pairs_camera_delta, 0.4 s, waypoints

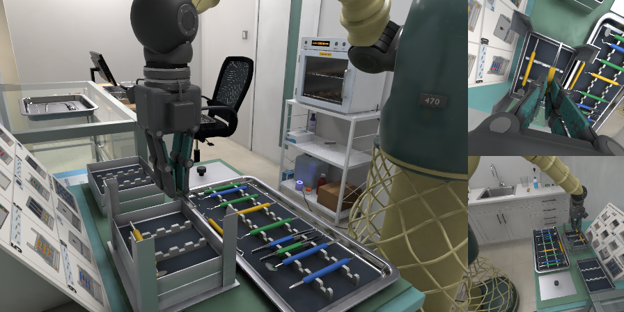R -97 38 499, -3 93 36, 81 -19 56, 9. Camera 375, 3 -94 -35

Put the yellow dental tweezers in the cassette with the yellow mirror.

position x=-22 y=+65 z=+8 rotation rx=-0.7 ry=+4.1 rz=+1.8 grip=-3
